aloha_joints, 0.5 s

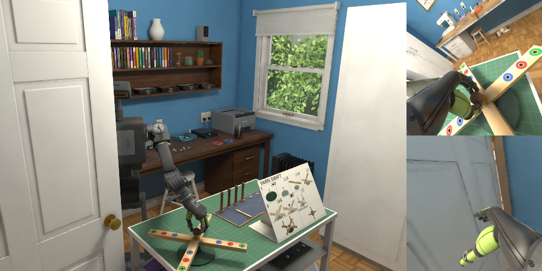R joints 68 78 -9 139 -111 87 -74, 392 -283 535, 70 51 -50, 69 -66 29, 96, tips 15 -12 123, 21 106 124, 4 106 125, -13 107 122, -28 104 102. L joints 48 8 -10 69 -17 -94 50, 634 309 119, -1 0 -100, -62 -79 0, 26, tips 15 -26 124, 24 -66 125, 6 -67 125, -10 -43 56, -22 -41 51. Torso joints 460. Base. Camera 1803 33 886, -93 24 -27, 25 97 1
[0.835, 0.146, -0.167, 1.205, -0.295, -1.636, 0.874, 0.27, 0.015, -0.026, 0.124, 0.024, -0.066, 0.125, 0.006, -0.067, 0.125, -0.010, -0.043, 0.056, -0.022, -0.041, 0.051, 1.183, 1.357, -0.151, 2.422, -1.942, 1.521, -1.293, 1.00, 0.015, -0.012, 0.123, 0.021, 0.106, 0.124, 0.004, 0.106, 0.125, -0.013, 0.107, 0.122, -0.028, 0.104, 0.102, 0.460, 0.000, 0.000, 0.000]

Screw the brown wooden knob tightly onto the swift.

[0.829, 0.142, -0.167, 1.198, -0.296, -1.624, 0.883, 0.12, 0.017, -0.049, 0.117, 0.022, -0.055, 0.122, 0.005, -0.057, 0.121, -0.011, -0.042, 0.056, -0.021, -0.041, 0.051, 1.183, 1.357, -0.151, 2.422, -1.942, 1.521, -1.293, 1.00, 0.015, -0.012, 0.123, 0.021, 0.106, 0.124, 0.004, 0.106, 0.125, -0.013, 0.107, 0.122, -0.028, 0.104, 0.102, 0.460, 0.000, 0.000, 0.000]
